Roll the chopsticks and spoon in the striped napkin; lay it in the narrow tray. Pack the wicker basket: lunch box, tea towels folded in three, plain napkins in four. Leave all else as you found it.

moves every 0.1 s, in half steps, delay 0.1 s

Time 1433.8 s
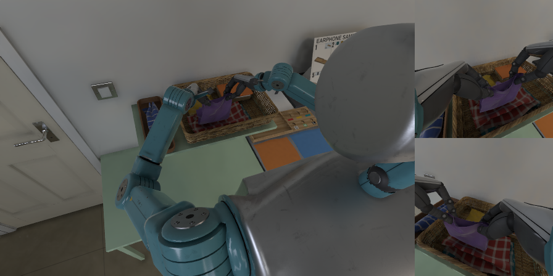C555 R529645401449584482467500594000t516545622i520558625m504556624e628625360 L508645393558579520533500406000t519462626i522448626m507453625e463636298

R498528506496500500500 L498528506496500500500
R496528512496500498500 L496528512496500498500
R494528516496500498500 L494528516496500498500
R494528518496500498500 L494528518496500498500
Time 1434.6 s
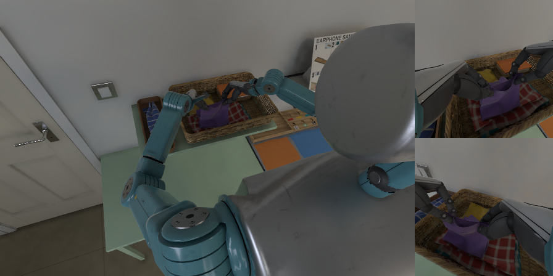C555 R527657406450584477467506594000t516545622i520558625m504556624e624627360 L507657399560578516533494406000t519462626i522448626m507453625e466637300

R493530524496500498500 L491528524496500498500
R493528524496502498500 L493528524496500498500
R493526522496502498500 L493526524496498498500
R494522520 L493524522496498500500
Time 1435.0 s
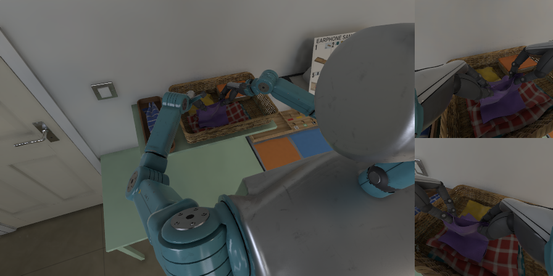C555 R526663411451583474467510594000t516545622i520558625m504556624e619627360 L505663404561578513532491406000t519462626i522448626m507453625e468635304

R494520520498500500500 L492524520496500500500
R496520518498500500500 L494522520
R496520516496500498500 L494520520498500498500
R496518516 L494518518
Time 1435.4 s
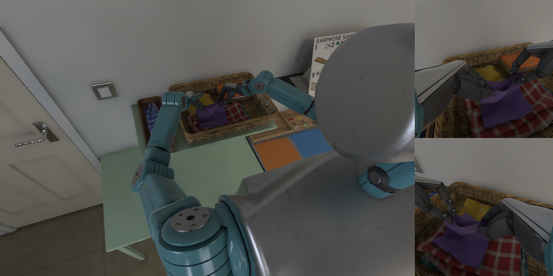C555 R525668415452583473467512594000t516545622i520558625m504556624e614627361 L504668408561578511532488406000t519462626i522448626m507453625e471633308

R496514514 L494516516498498500500
R498508508498500500500 L498512510
L500504504498500500500
hold
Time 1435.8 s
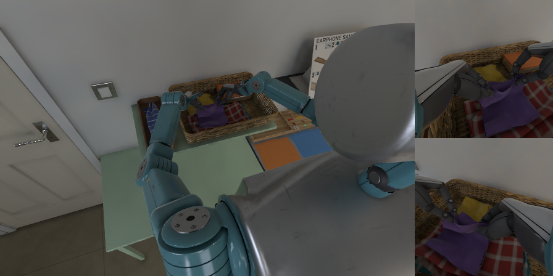C555 R524671418452583471467514593000t516545622i520558625m504556624e611626361 L503671412562578510533486407000t519462626i522448626m507453625e474632311

hold
hold
hold
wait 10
R498502504 L498502508
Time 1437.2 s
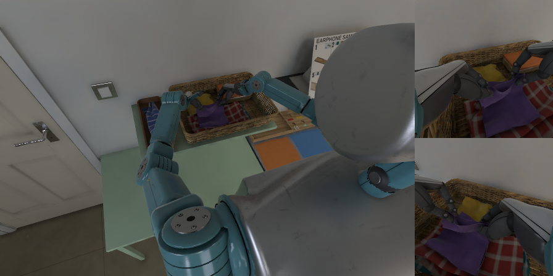C555 R524671418452583471467514593000t516545622i520558625m504556624e611626361 L503671412562578510533486407000t519462626i522448626m507453625e474631311

R498504510 L496504514
R496506512 L494506516
R496506512 L496506516
R496504510 L494506516
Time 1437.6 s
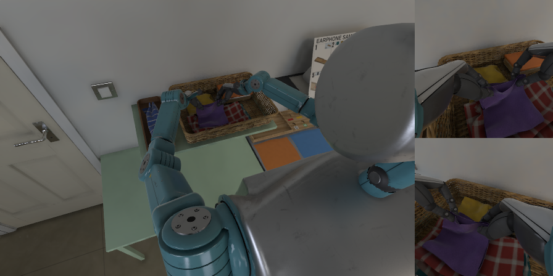C555 R523672420452583470467514593000t516545622i520558625m504556624e609625362 L502672414562578509532486407000t519462626i522448626m507453625e475629314

R496504510 L494506516
R496506510 L496506516
R498504510 L496506516
R498502506 L496504510
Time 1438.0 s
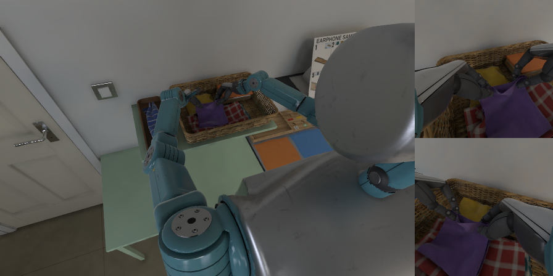C555 R523673422452583471467514593000t516545622i520558625m504556624e606624362 L501674418562578509532486407000t519462626i522448626m507453625e478626318

hold
R500500500
hold
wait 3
L500500500
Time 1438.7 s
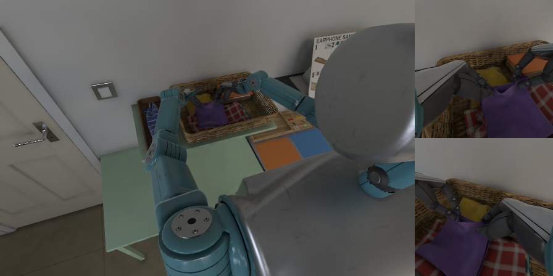C555 R523673423452583471467514593000t516545622i520558625m504556624e605623362 L501674419562578510533486407000t519462626i522448626m507453625e479625319

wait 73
R500500502504500500500t501512495i500488496m500497499 L500500502502500502500t499469486
R498500504506500502500t501510496i500490496 L498500504506500502500t498475490i498514494m497506496
R498500504506500502500t501505498i500492497m500499500 L498500504506500502500t497491496i499499500m498497499
R498500504506500502500t500496501i500498499m500502501 L498500502506500502500t496496498i499500499m498495499
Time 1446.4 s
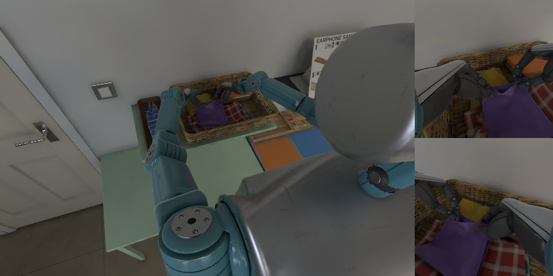C555 R522673423452583473467511594000t516544622i521558625m504556624e605624362 L500674419561578512533488406000t519462626i522448626m505453626e479625319

R500500504506500502500t499489502i500502500m500504501 L498500502506500502500t496503499i499493500m499489500
R500500504506500502500t499489502 L498500504506500502500t496500499i499498499m499494500
R498500504506500504500t499489502i500506501m500505501 L500500504506500502500t497505499i499493499m499491500
R498500504506500504500t500495500i500503500m500502500 L500500504506500502500t499502500i500498500m500498500
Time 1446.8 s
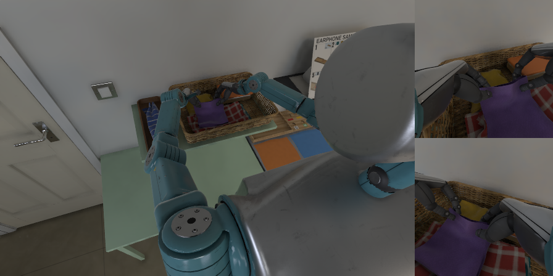C555 R522673424451584477467507594010t515535624i521559625m504560625e606625361 L500674420560579515533493406004t515463624i521444625m504443625e479626318

R500500504506500502500t500495500i500505500m500504500 L498500504506500502500t500507500i500493500m500494500
R500498504506500502500t500499500i500502500m500501500 L498498504506500502500t501504500i500497500m500498500
R498500502506500502500t500496500i500505500m500505500 L500498504506500502500t501508500i500493500m500493500
R498498504506500502500t500498500i500502500m500503500 L500500504506500502500t501502500i500498500m500498500
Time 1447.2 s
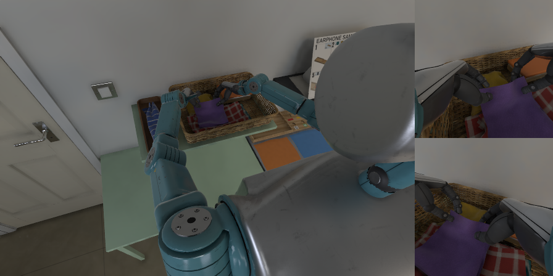C555 R522673425449584480467502594019t515529624i521564625m504564625e607626361 L500674421559579518533498406016t515468624i521438625m504438625e479627317

R498500504506500502500t500495500i500505500m500505500 L500500504506500502500t500506500i500494500m500494500
R498500504506500502500t500498500i500502500m500502500 L498498504506500502500t500502500i500498500m500498500
R498500504506500502500t500495500i500504500m500504500 L498498504506500502500t500506500i500494500m500494500
R500498504504500502500t500498500i500502500m500502500 L498498504506500502500t500503500i500498500m500498500
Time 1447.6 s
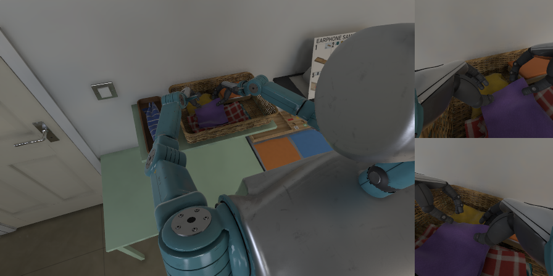C555 R521673426448584484467497594027t515526624i521568625m504568625e607626360 L500674422558579522533502406026t515473624i521433625m504433625e479628317

R500498504504500502500t500495500i500505500m500505500 L498498504506500502500t500506500i500495500m500495500
R498498504506500502500 L498498504506500502500
L500500502
R500500500
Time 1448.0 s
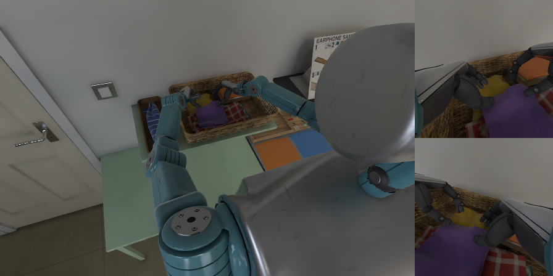C555 R521672427447584487467493594037t515521624i521573625m504573625e607627360 L499673423557578525533507406037t515479624i521427625m504427625e479628316

hold
hold
R500488500t501499500 L500490500t500501500i500499500m500499500
R500474500t501498500i500501500m500501500 L498478498i500498500m500498500
R500468500e514488510 L498470498
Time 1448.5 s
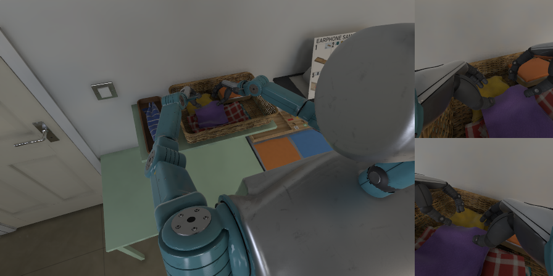C555 R521671427447584487467493594038t515520624i521574625m504574625e608627360 L499672423557578525533507406039t515480624i521426625m504426625e479629316

R502468500i500502500m500502500 L498470498t500502500
R502468500t500499500i500501500 L496468498
R502468500t500498500i500502500m500502500 L496466498t500503500i500498500m500498500e482492498
R504466500500498498500 L494466496498502504500
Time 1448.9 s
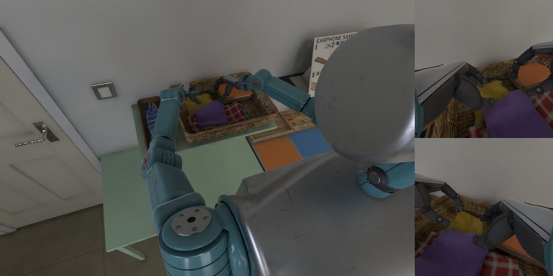C555 R521664427447584487467493594042t515519624i521575625m504576625e610625362 L499665422557578525533507406042t515482624i521425625m504425625e476629315

R508466502500496496500t500497500i500502500m500502500 L492464496496504506500t500502500i500497500m500497500
R514464502500494496500i500502500 L490464492496506506500
R520464504500494496500t500498500i500502500m500502500 L486462488496506506500t501502500i500498500m501498500
R524462503500494494500t500498500i500502500m500502500 L482460484496506506500t501502500i500498500
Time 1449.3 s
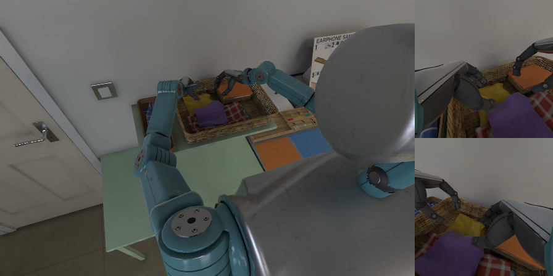C555 R524656427449585486464494593046t515516624i521578625m504578626e612622364 L496658421554581522530506405047t515484624i521422625m504422625e472626315

R530464503500494494500t500498500i500502500m500502500 L480460480496506506500t500503500i500498500m500498500
R534462505500494496500t500497500i500503500m501502500 L475460479496504508500t500503500i500498500m500498500
R538460505500496496500 L473458477496504508500i500498500m500498500
R542460505500496494500t500497500i500502500m500503500 L471456475494506506500t500502500i500498500m500498500
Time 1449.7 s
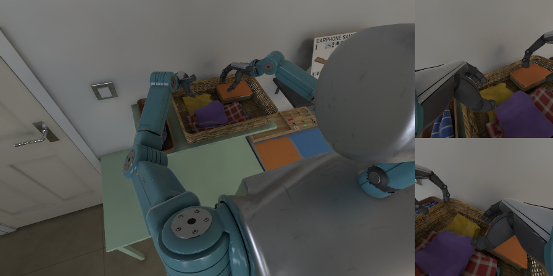C555 R531648428453587484460495592052t515514624i521580625m504580626e617618366 L492649417550585518526505404052t515487624i521420625m504420625e467624314

R540462505500494494500m500502500 L471458475494506506500i500498500m500498500
R526476503i500501500 L482474484
R510492502 L494492494t500501500
hold
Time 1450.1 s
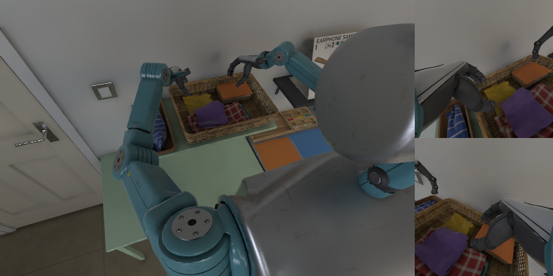C555 R538642429456588483457496590055t515511624i521582625m504582626e623615367 L487642412548587514523503403055t515488624i521418625m504418625e462621312

hold
R520498482502502498500t500498500i500502500m500502500 L495498472500500504500t500502500i500498500m500498500
R541494461504504496500i500503500m500503500 L491494442500498508500t500503500
R551494451506504494500t500497500i500504500m500504500 L488494428500496510500t500504500i500497500m500497500
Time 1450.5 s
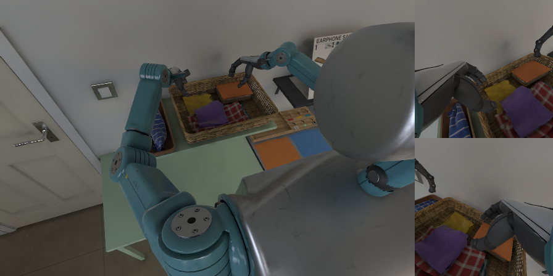C555 R540642427457589484458496591057t515511624i521583625m504583625e625615367 L486642409546588514523504403058t515489624i521417625m504417625e460621310

R551494451506502494500i500502500m500502500 L490492428500496510500t500502500
R549494455504502494500t500496500i500503500m500503500e566496480 L488494430500496508500t500503500i500496500m500496500
R549496455504504494500t500497500i500502500m500502500 L488496432500496508500i500498500m500498500
R549496453504504494500t500496500i500504500m500504500 L488496430498496508500t500504500i500496500m500496500e465502447
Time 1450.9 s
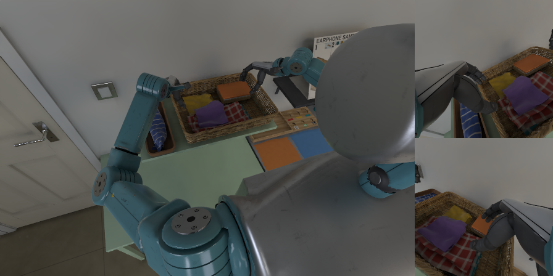C555 R551641416461591490461493592064t515507624i521587625m504587625e639616362 L483641394539591517526507404064t515493624i521413625m504413625e452626298

R549494453506502496500i500502500m500502500 L488494428498496510500t500502500i500498500m500498500e465498447
R549494453504502494500t500496500i500504500m500504500 L490494430500498510500t500504500i500496500m500496500e469496447
R551496453504504494500i500502500m500502500 L490494432500498510500t500502500i500498500m500498500
R549494455504504494500t500496500i500504500m500504500 L488496432498496510500t500505500i500496500m500496500
